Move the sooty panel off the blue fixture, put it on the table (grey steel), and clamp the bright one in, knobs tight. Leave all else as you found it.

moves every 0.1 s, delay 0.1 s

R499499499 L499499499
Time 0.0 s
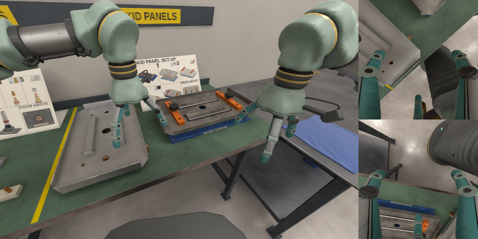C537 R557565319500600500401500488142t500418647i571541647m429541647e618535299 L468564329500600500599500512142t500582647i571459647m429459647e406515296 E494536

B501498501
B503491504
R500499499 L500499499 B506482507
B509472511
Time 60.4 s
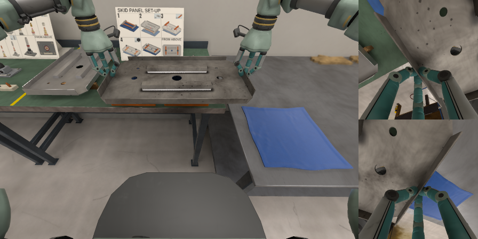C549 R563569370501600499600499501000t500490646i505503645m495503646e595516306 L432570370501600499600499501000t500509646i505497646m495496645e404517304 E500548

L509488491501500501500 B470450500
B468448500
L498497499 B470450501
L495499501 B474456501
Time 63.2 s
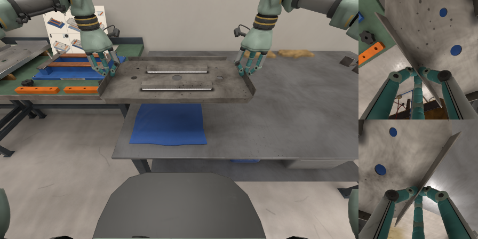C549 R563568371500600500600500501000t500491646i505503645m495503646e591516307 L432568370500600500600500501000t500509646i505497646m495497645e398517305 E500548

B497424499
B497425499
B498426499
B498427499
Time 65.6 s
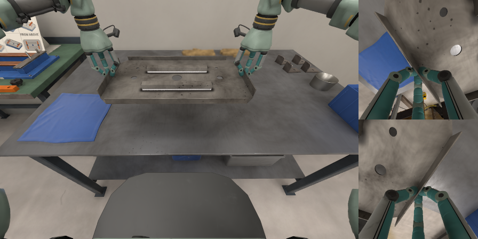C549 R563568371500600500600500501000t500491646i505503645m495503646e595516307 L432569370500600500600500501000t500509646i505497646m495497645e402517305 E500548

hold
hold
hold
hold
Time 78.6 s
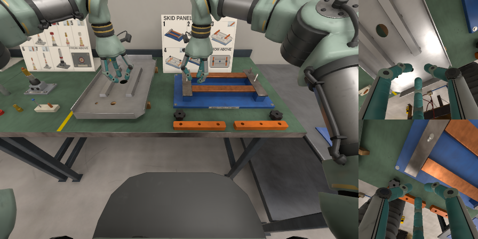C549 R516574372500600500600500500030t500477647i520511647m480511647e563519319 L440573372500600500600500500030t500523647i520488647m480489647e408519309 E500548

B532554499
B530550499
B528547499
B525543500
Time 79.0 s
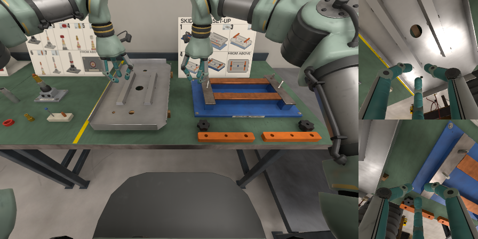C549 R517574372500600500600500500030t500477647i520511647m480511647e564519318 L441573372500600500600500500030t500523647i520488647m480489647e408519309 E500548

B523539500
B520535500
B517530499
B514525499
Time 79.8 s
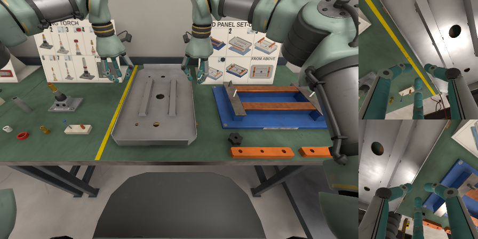C549 R517574372500600500600500500030t500477647i520511647m480511647e564519318 L441573372500600500600500500030t500523647i520488647m480489647e408519309 E500548

hold
hold
hold
hold
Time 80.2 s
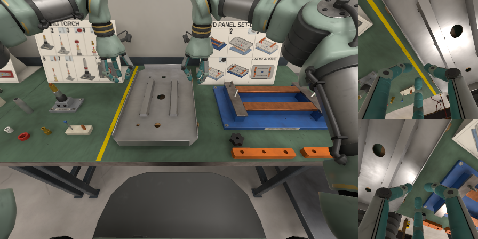C549 R516573372500600500600500500030t500477647i520511647m480511647e563519319 L441573372500600500600500500030t500523647i520488647m480489647e407519309 E500548

hold
hold
hold
hold
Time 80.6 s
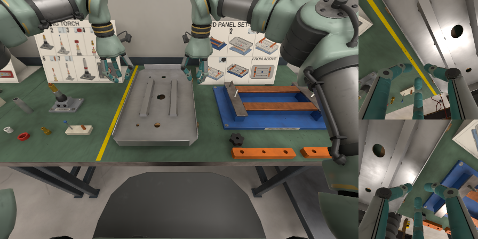C549 R516574372500600500600500500030t500477647i520511647m480511647e563519319 L440573372500600500600500500030t500523647i520488647m480489647e408519309 E500548

R501507501 L501507501
R500516504 L500516503
R500528507 L500529505500499500500
R500535507500499500500 L500536506
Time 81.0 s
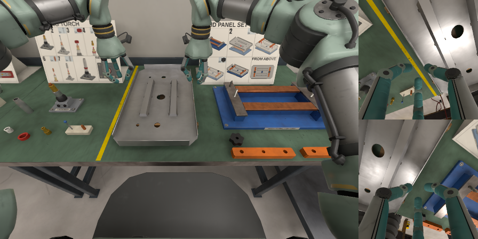C549 R516575373500600500600500500030t500477647i520511647m480511647e563521319 L440575373500600500600500500030t500523647i520488647m480489647e407520310 E500548

R501535505 L500535504
R501528502 L500529501
R501517499 L501518499
R501508498
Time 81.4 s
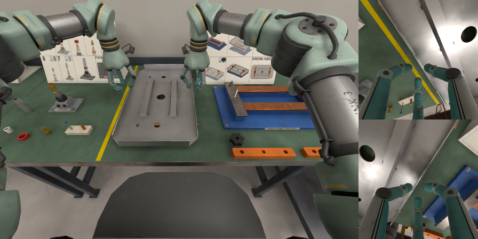C549 R516586375500600500600500501030t500477647i520511647m480511647e563527321 L440586375500600500600500501030t500523647i520488647m480489647e407527311 E500548

L501502498
hold
hold
hold
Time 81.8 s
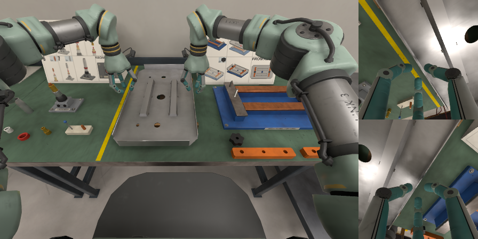C549 R516588375500600500600500501030t500477647i520511647m480511647e563528322 L440588375500600500600500501030t500523647i520488647m480489647e406528312 E500548

R501501498 L500501498
R501505498 L500504498
R501509498 L500509498500500501500
R501513499 L501513499
R501515499 L501516499
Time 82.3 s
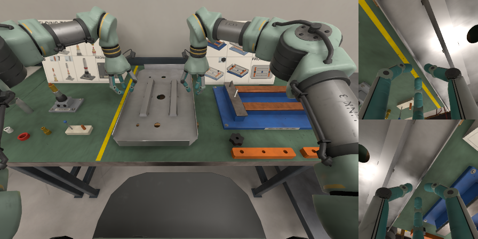C549 R516590375500600500600500501030t500477647i520511647m480511647e563529322 L440590374500600500600500501030t500523647i520488647m480489647e406529312 E500548

R501516499 L501516499
R501515498 L501514498
R501511498 L501511498
R500507498
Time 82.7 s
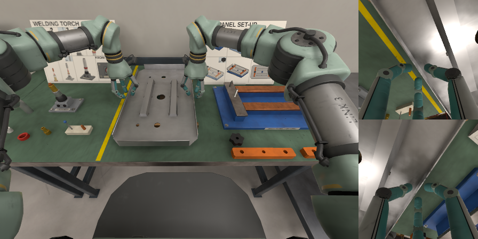C549 R516595375500600500600500501030t500477647i520511647m480511647e564532322 L440595374499600500600501501030t500523647i520488647m480489647e406532312 E500548

hold
hold
Rt500505500i495497500m504498500 Lt500496500i496503500m504502500
Rm505497500 Lt500495500i495503500m505503500
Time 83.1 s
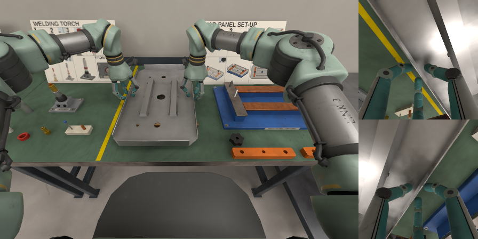C549 R516597375500600500600500501030t500477647i520511647m480511647e564534323 L440597374499600500600501501030t500523647i520488647m480489647e405533313 E500548

Rt500505500i495497500 Lt500495500i495503500
Rt500505500i494497500m505497500 Lt500495500i494503500m505503500
Rt500505500i495497500m505497500 Lt500495500i495503500m505503500
Rt500505500i494497500m505497500 Lt500495500i494503500m505503500
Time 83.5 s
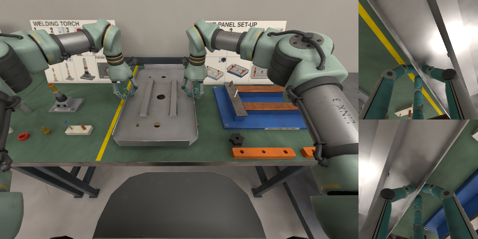C549 R516597375500600500600500501018t500483647i515508647m485509647e564534323 L440597374499600500600501501018t500517647i515492647m485491647e405533313 E500548

Rt500505500i494497500m505497500 Lt500495500i494503500m505503500
Rt500505500i494497500m505497500 Lt500495500i494503500m505503500
Rt500505500i494496499m506497499 Lt500495500i494504499m505503500
Rt500500499i499499499m506496499 Lt500499499i497503498m502501499
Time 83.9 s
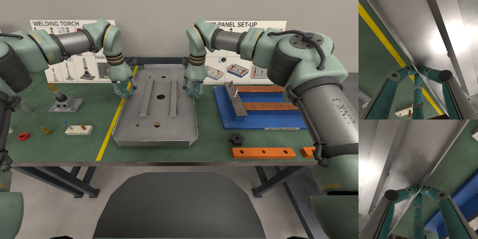C549 R516597375500600500600500501005t500489647i508506648m491506648e564534323 L440597374499600500600501501005t500511647i508495648m491495647e405533313 E500548

Rt500506497i492494495m507495496 Lt500489494i487509491m513508491
Rt500517490i480487485m518488486 Lt500480487i476515480m524515480
Rt500526483i470481473m528483474 Lt500473481i469519471m530518472
Rt500528481i469481471m530481472 Lt500474482
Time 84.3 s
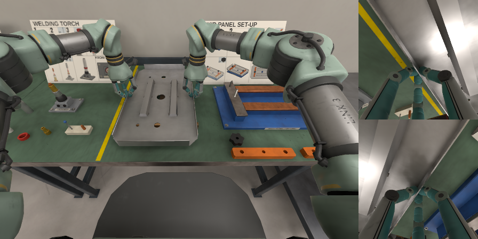C549 R516597375500600500600500501000t500490647i505504647m494504646e564534323 L440597374499600500600501501000t500510646i505496646m494496645e405533312 E500548

Rt500527482i469481471m530482472
Rt500526482 L500497499500500500500i470518472
Lt500475483
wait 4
R501497498
R501496498
hold
hold
R501493498 L500494498
R501489498 L500491498
R501482498 L500483499
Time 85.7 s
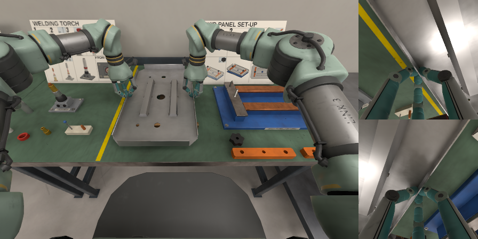C549 R516597375500600500600500501000t500491646i505504646m495504646e564534322 L440597374500600500600500501000t500509646i505496646m494496645e405533312 E500548

R501473498 L501474498
R502462497 L501461498
R502451496 L502450496
R502448492 L501447492
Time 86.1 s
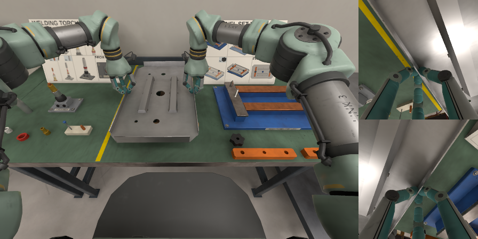C549 R516590374500600500600500501000t500491646i505504646m495504646e564530321 L440591374500600500600500501000t500509646i505496646m494496645e406530311 E500548

R501450487 L501450486
R501458476 L501458476
R501465466 L501465467
R501470458 L501469459
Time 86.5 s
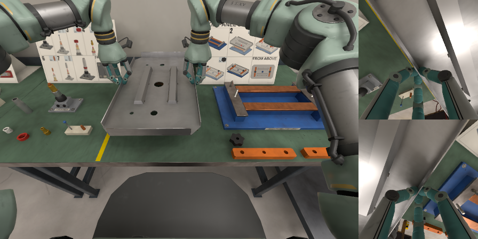C549 R516577371500600500600500501000t500491646i505504646m495504646e564521318 L440577370500600500600500501000t500509646i505496646m494496645e406522308 E500548

R501472456 L501471456
R501476460 L501475460
R502480468500501500500 L501480468
R502486479 L501486479
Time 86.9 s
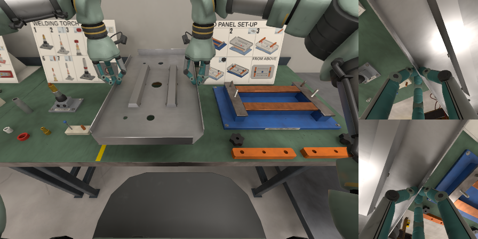C549 R516570359500600500600500501000t500491646i505504646m495504646e571515315 L440570358499600500600501501000t500509646i504496646m494496645e398516302 E500548

hold
hold
R501495497
hold
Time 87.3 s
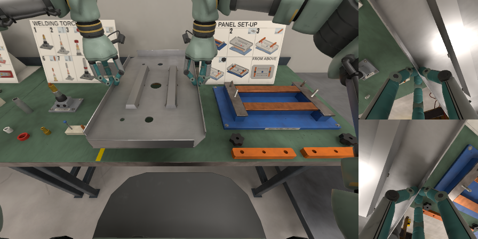C549 R516568355500600500600500500000t500491646i505504646m495504646e574513314 L440568355499600500600501501000t500509646i505496646m495496645e396515300 E500548

hold
hold
hold
R502496497
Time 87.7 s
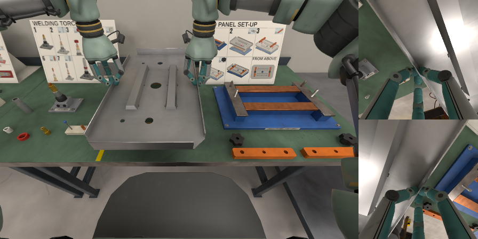C549 R516568355500600500600500500000t500491646i505504646m495504646e574513314 L440568355499600500600501501000t500509646i505496646m494496645e396515300 E500548

hold
hold
hold
B500499499
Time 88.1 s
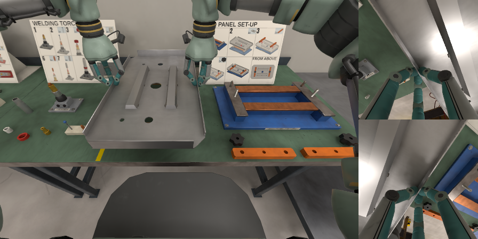C549 R516568355500600500600500500000t500491646i505504646m495504646e574513314 L440568355500600500600500501000t500509646i505496646m495496645e396515299 E500548

B499492492
B498478480
B496462466
B495450455
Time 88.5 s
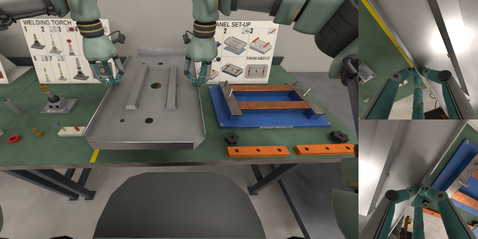C549 R517568355501600500600499500000t500491646i505504646m495504646e577513314 L441569355500600500600500501000t500509646i505496646m495496645e399515300 E500548

B494444448
B494443448
B494448453
B495459463
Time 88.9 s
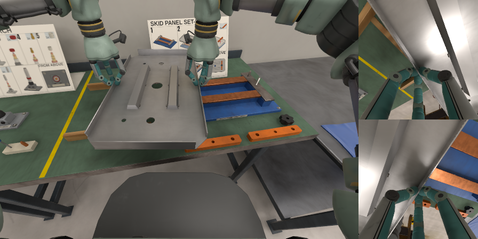C549 R516568355499600500600501500000t500491646i505504646m495504646e569513314 L441568354499600500600501500000t500509646i505496646m495496645e391515297 E500548

B497474475
B500488488
B506492488
B514484476
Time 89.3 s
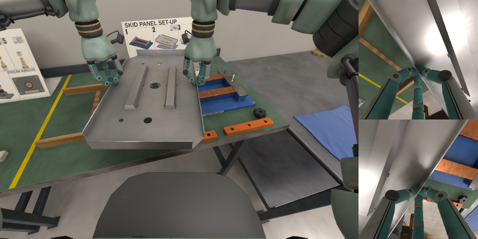C549 R515568355500600500600500500000t500491646i505504646m495504646e571513315 L439568355499600500600501501000t500509646i504496646m494496645e394515300 E500548

B523472458
B530461444
B535454434
B537450430
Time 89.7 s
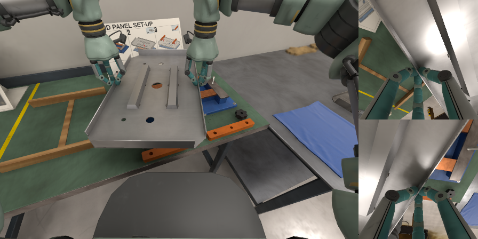C549 R518568356501600500600499500000t500491646i505504646m495504646e572514314 L442569356500600500600500500000t500509646i505496646m495496645e395515296 E500548

B537451431
B533456438
B527464448
B520474462
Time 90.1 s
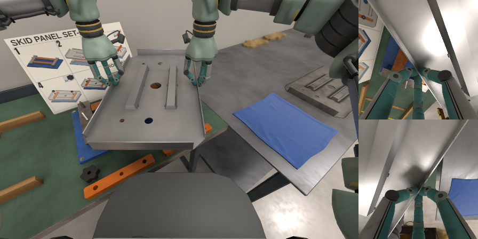C549 R516568354500600500600500500000t500491646i505504646m495504646e569513312 L440568354499600500600501501000t500509646i505496646m495496645e391515294 E500548

B512486478
hold
hold
hold
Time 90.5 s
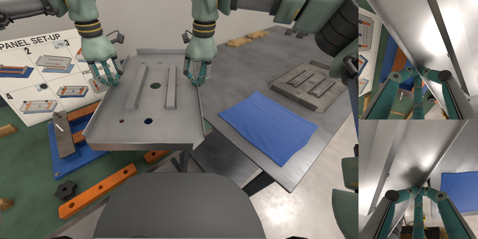C549 R515568354500600500600500500000t500491646i505504646m495504646e573513313 L440568354499600500600501501000t500509646i505496646m495496645e394515298 E500548

R501496499
hold
hold
hold
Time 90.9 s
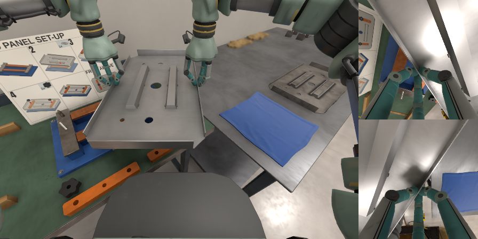C549 R516568355500600500600500500000t500491646i505504646m495504646e574513314 L441568355500600500600500501000t500509646i505496646m495496645e397515300 E500548

hold
hold
R496495493500503500500 L496495500500503500500
R492496489500506500500 L492496504500506500500
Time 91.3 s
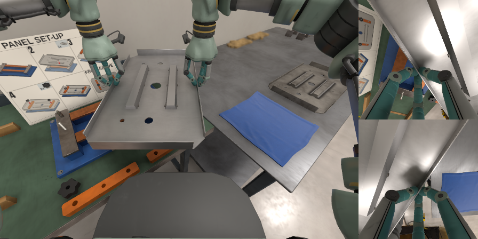C549 R516568355500600500600500500000t500491646i505504646m495504646e574513314 L440568355500600500600500501000t500509646i505496646m495496645e396515300 E500548

R483498481500511500500 L484497510500511500500
R473498473500516500500 L477497514500515500500
R463498466500519500500 L471498518500519500500
R457498463500522500500 L469498520501522500500
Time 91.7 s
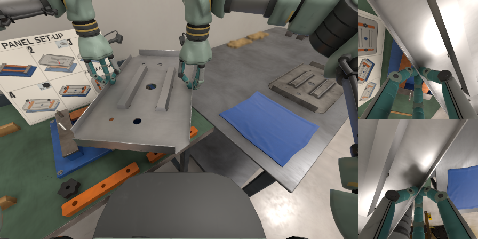C549 R510569350501600500599499488000t500491646i505504646m495504646e572513314 L435569358500600499599500489000t500509646i505496646m495496645e395515299 E500548

R454499462500523501500 L469498520501523501500
R452499462500524501500 L471498520501524501500
R450499462500524501500 L473498520500524501500
R449498463501524501500 L475497519500524500500
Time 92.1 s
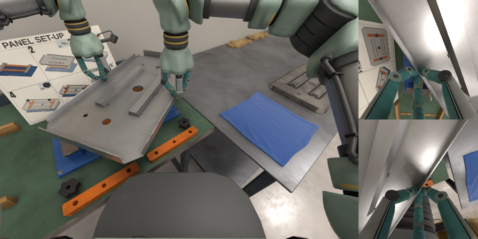C549 R496570339500600500593499464000t500491646i505504646m495504646e564514316 L425570365499600500594501465000t500509646i505496646m495496645e396516300 E500548

R447499464501524500500 L477498518500524500500
R445499465500524500500 L478498517501524500500
R443499466500524501500 L480498516501524501500
R442499467500523501500 L482498515501523501500
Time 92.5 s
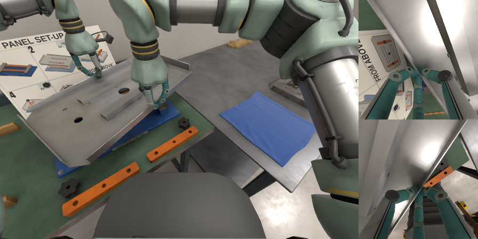C549 R479571328501600500581499441000t500491646i505504646m495504646e550514316 L417571372500600500581500442000t500509646i505496646m495496645e399517303 E500548

R444500470500522501500 L484499512500522501500
R448503473500520501500 L487502510500520500500
R460507479500516501500e458515495 L490506506500516500500
R473512485500511501500e470519499 L494511504501511500500
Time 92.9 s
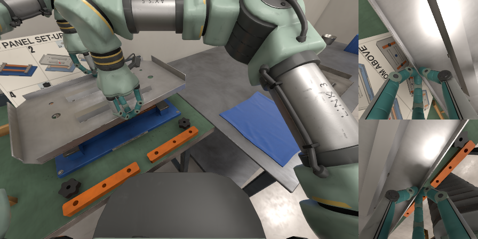C549 R461573319500600500565500424000t500491646i505504646m495504646e534516314 L412573377499600500566500425000t500509646i505496646m495496645e403519305 E500548

R486512491e483516501 L498511501
R495510495500503500500e491511501 L501509499
Re496507501 L502504498
R502500497 L501499497
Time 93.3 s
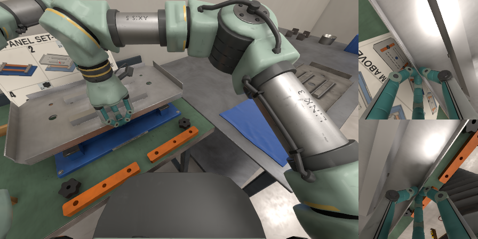C549 R456577317500600500560500420000t500491646i505504646m495504646e527521314 L411577378500600500560501420000t500509646i505496646m495496645e403522306 E500548

hold
hold
hold
hold
R503496498 L502496498
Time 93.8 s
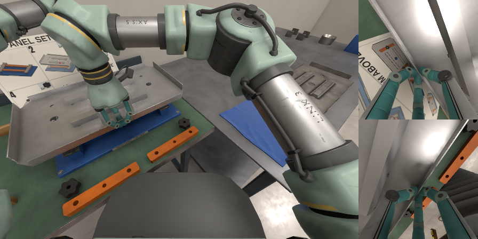C549 R456578317500600500559500419000t500491646i505504646m495504646e526522315 L411578378500600501560501420000t500509646i505496646m495496645e402522306 E500548

R503498498 L503497498
R504500499501500501500 L504499498
R504503499 L504502499
R504506499 L504505498
R503509498 L503508498
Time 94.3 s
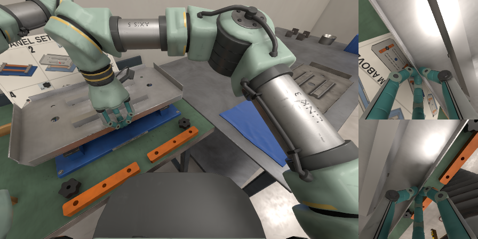C549 R456580317500600500559500419000t500491646i505504646m495504646e527523315 L411579378499600501560501420000t500509646i505496646m495496645e402523307 E500548

R502510498 L502509497
R502510498 L501509497
R502508498 L501508497
R502506497 L502505497
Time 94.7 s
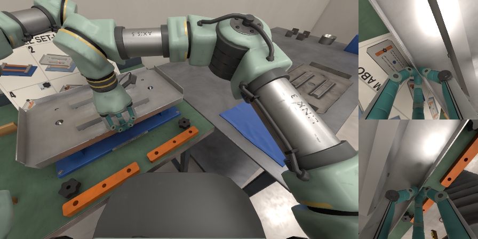C549 R457584317500600500559500419000t500491646i505504646m495504646e527526316 L412584378499600501560501420000t500509646i505496646m495496645e401525307 E500548

R502502498 L502501498500501501500
hold
hold
L501495497
